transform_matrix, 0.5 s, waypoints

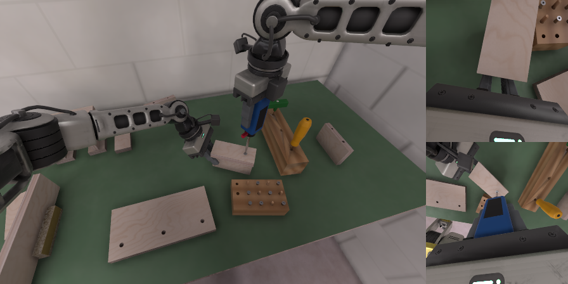R 440 -93 244, 0 0 -100, 65 -76 0, 42. L 465 -7 38, -15 -55 -82, -96 27 0, 17. Base. Head 0 50. Camera 117 1 536, 64 0 -77, 1 -100 0
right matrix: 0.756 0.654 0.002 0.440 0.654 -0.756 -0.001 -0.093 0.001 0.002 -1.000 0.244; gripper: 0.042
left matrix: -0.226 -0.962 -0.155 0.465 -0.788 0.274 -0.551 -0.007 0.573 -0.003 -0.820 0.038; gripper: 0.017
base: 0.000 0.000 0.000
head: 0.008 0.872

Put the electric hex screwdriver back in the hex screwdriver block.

right matrix: 0.692 0.722 0.003 0.440 0.722 -0.692 0.002 -0.095 0.004 0.001 -1.000 0.255; gripper: 0.032
left matrix: -0.216 -0.965 -0.149 0.465 -0.791 0.263 -0.553 -0.007 0.573 -0.002 -0.820 0.038; gripper: 0.000
head: 0.010 0.872
